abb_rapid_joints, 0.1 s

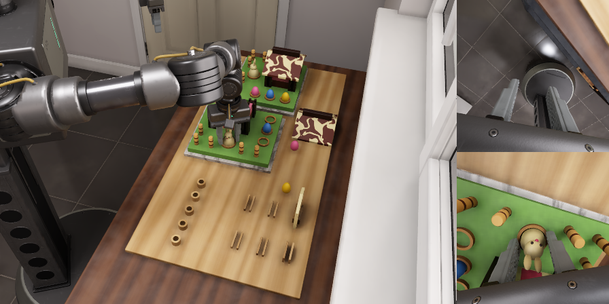R joints 100 12 -117 88 -65 11 75, 554 -122 61, 0 -1 -100, -100 -3 0, 39. L joints 128 44 -119 132 -71 19 -2, 409 290 210, 0 0 -100, 7 -100 0, 40. Torso joints 747. Camera 339 -1046 1006, 16 67 -73, 97 -22 0
T_ROB_R: MoveAbsJ [100.4,11.7,-117.5,88.2,-65.4,10.9,74.7], vmax, fine, tool0;
T_ROB_R: g_MoveTo 38.5;
T_ROB_L: MoveAbsJ [128.0,43.6,-118.5,131.8,-71.5,19.3,-1.7], vmax, fine, tool0;
T_ROB_L: g_MoveTo 40.0;
Set_torso [747.0];

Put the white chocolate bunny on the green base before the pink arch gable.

T_ROB_R: g_MoveTo 45.0;
